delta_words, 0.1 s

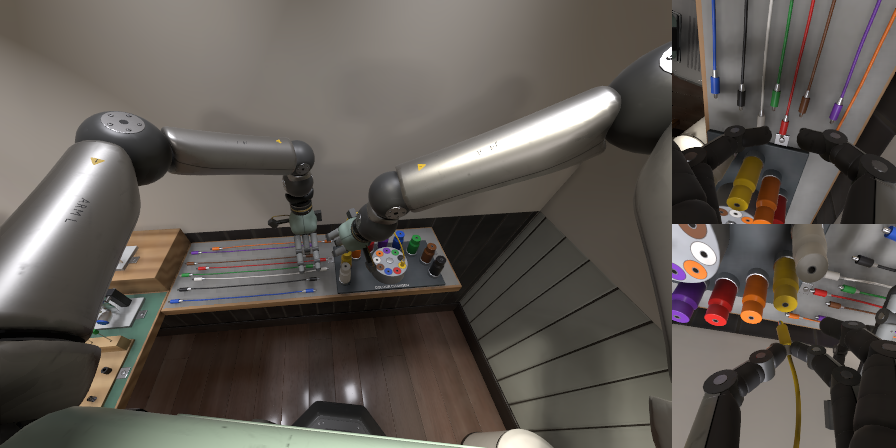R 35 504 420, -17 84 51, -91 7 -42, 2, tips 0 -7 144, 23 41 147, 0 13 148, -23 41 147. L -93 575 451, 1 99 -10, -20 10 97, 21, tips 0 20 129, 23 -102 129, 0 -18 131, -23 -103 129. Base. Camera 1513, 0 72 69, 100 0 0

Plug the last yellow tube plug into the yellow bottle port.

R right 0 tipaway 0 close 2t500506498i500500500m500490496r500500500 L right 3 down 22 away 1 cw 6 tipright 1 close 1t500499500i500500500m500500500r500500500 B500500500
